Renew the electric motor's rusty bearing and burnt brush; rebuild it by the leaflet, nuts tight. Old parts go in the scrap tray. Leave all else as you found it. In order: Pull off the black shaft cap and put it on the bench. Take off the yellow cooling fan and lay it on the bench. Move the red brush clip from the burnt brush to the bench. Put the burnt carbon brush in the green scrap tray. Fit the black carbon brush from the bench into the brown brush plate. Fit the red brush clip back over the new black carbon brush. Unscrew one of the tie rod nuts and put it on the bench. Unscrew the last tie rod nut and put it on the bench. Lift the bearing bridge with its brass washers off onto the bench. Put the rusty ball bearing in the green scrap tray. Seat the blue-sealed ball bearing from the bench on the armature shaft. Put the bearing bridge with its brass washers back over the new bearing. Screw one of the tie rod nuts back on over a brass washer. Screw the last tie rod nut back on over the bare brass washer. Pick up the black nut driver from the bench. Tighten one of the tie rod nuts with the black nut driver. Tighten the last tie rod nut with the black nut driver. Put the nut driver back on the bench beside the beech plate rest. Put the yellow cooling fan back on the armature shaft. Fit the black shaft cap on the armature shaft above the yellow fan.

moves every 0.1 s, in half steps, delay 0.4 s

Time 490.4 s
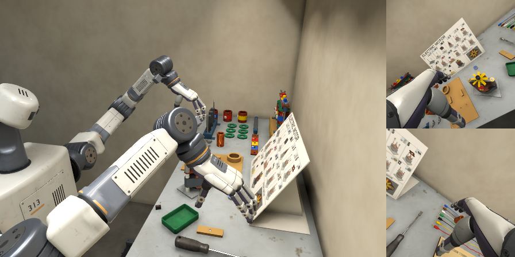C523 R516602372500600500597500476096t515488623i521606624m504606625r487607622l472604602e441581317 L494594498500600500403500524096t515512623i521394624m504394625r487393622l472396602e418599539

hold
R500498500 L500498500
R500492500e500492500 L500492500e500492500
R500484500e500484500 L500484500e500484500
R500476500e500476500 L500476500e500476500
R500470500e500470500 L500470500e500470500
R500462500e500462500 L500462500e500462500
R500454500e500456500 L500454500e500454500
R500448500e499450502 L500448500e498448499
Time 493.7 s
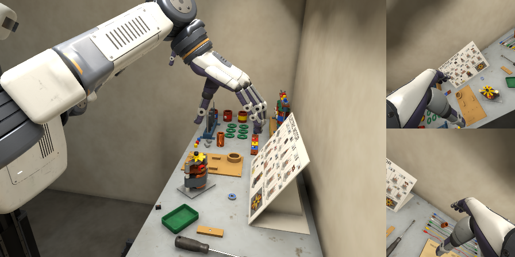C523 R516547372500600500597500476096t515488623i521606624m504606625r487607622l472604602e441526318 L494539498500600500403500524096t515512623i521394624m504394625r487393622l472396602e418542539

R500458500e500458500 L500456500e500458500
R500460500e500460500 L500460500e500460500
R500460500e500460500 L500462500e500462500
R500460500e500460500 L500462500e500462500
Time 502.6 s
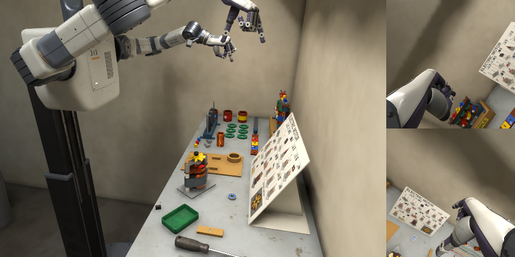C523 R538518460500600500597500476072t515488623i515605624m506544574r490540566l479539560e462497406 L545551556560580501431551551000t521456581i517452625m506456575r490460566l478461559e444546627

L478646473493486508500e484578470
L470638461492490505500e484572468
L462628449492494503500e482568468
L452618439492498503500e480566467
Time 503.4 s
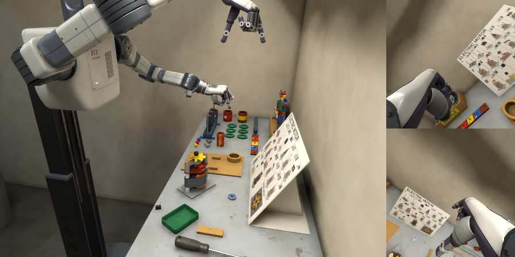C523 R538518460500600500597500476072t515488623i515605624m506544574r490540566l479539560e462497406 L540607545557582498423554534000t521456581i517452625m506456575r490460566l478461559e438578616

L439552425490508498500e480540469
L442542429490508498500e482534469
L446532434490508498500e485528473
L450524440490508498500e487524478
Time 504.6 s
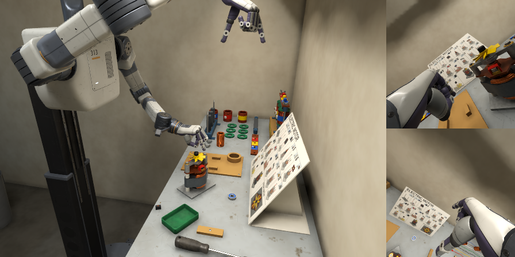C523 R538518460500600500597500476072t515488623i515605624m506544574r490540566l479539560e462497406 L509635507556579475428561532000t521456581i517452625m506456575r490460566l478461559e429597600

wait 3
R499502502502500501500
R499506508506500500500
R499514521516498502500
R497524535526498505500e503514493
R493530551536498507500e502516490 L500500500
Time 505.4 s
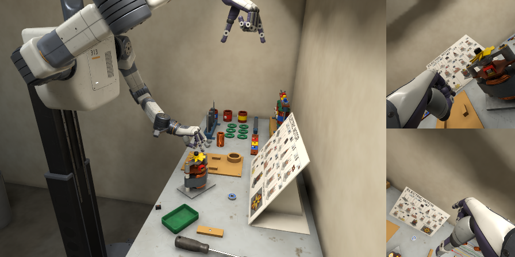C523 R538518460500600500597500476072t515488623i515605624m506544574r490540566l479539560e462497406 L509635506556579475428561532000t521456581i517452625m506456575r490460566l478461559e429597600

R489532564545498511500e501522485
R482534576556500515500e505534482
R475530583567502521500e506540479
R468522590576506527500e505546476
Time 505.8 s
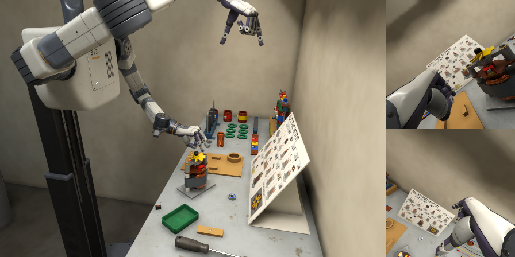C523 R537521466497599513597506477072t515488623i515605624m506544574r490540566l479539560e463499405 L509635506556579475428561532000t521456581i517452625m506456575r490460566l478461559e429597600

R463508593585510536500e503548475
R458492589590516545500e503554475
R459476581596520556500e500558472
R463460565600524568500e498564471
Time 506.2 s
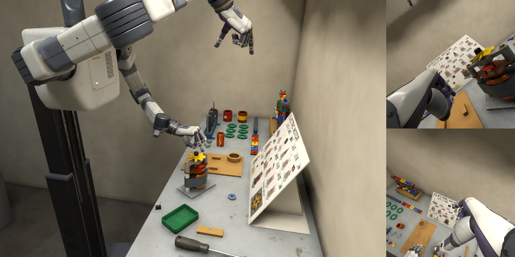C523 R533527483487585552595525483072t515488623i515605624m506544574r490540566l479539560e464507401 L509635506556579475428561532000t521456581i517452625m506456575r490460566l478461559e429597600

R475448544602528580500e495566473
R491442518604530591500e489568468
R510448495605532602500e486572469
R528460470602532609500e484568470
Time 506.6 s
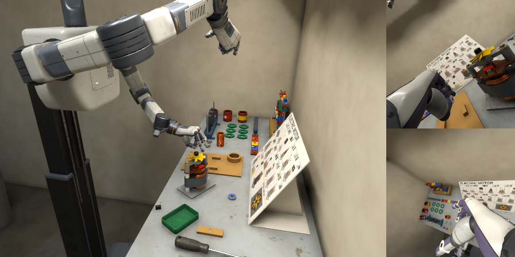C523 R524523503476530592579562500072t515488623i515605624m506544574r490540566l479539560e464518396 L509635506556579475428561532000t521456581i517452625m506456575r490460566l478461559e429597600

R545482449599532617500e480574473
R556512431597532622500e478570474
R560546420594532624500
R558584415591532627500
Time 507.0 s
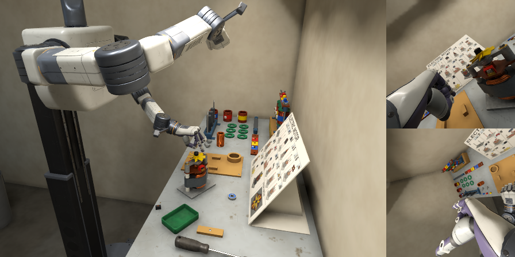C523 R524509505505453588533584543072t515488623i515605624m506544574r490540566l479539560e462531390 L509635506556579475428561532000t521456581i517452625m506456575r490460566l478461559e429597600

R546614417587532625500
R529640423582532623500
R506658434575534618500
R482668442569536616500
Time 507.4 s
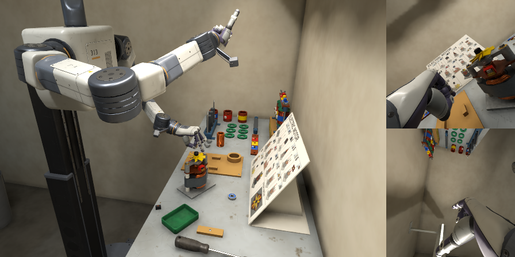C523 R538513489572442538488544589072t515488623i515605624m506544574r490540566l479539560e457544384 L509635506556579475428561532000t521456581i517452625m506456575r490460566l478461559e429597600

R458668454561536611500
R437664463552536605500
R421650472542534597500
R410634479536534591500
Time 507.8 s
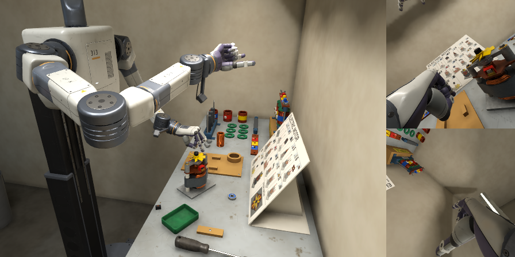C523 R544545473599511502501480598072t515488623i515605624m506544574r490540566l479539560e450556381 L509635506556579475428561532000t521456581i517452625m506456575r490460566l478461559e429597600

R404614483528532583500
R406594488522528572500
R412576490515524561500
R421560494511520551500
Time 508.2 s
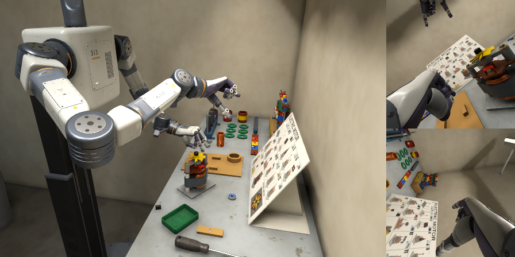C523 R529579465566575496546464581072t515488623i515605624m506544574r490540566l479539560e442564378 L509635506556579475428561532000t521456581i517452625m506456575r490460566l478461559e429597600

R436544495507516543500
R452530497503512531500
R469518497501508520500
R485508499501502509500
